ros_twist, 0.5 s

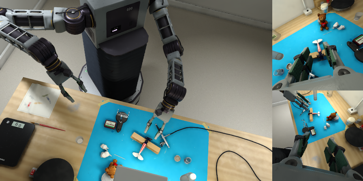R 412 -425 264, 56 25 -79, 17 -97 -18, 58. L 711 -182 123, 31 -63 -71, -90 -44 0, 44. Camera 874 -523 1102, -35 35 -87, 54 83 12

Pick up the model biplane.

right_twist: {linear: {x: 0.005, y: 0.010, z: 0.000}, angular: {x: -0.03, y: 0.01, z: 0.12}}
right_gripper: {position: 0.058}
left_twist: {linear: {x: 0.019, y: -0.029, z: -0.042}, angular: {x: 0.02, y: 0.01, z: -0.02}}
left_gripper: {position: 0.044}
